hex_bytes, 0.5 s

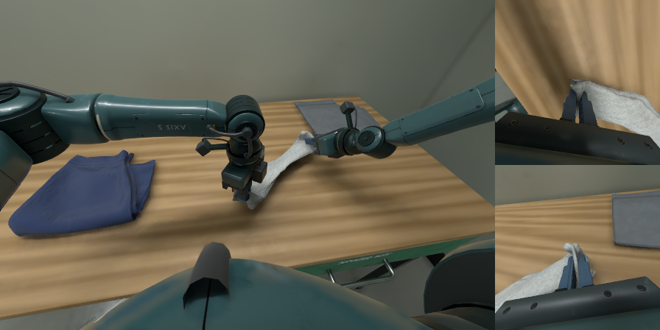R 203 376 478, -38 55 75, 89 -1 46, 7. L -6 378 271, 0 100 0, 42 0 91, 7. Base. Head -9 46. Camera 1240, 0 72 70, 100 0 0

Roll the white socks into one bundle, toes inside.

88E80282C827807421EEB8158917347F170B7FEEDE800800800800800
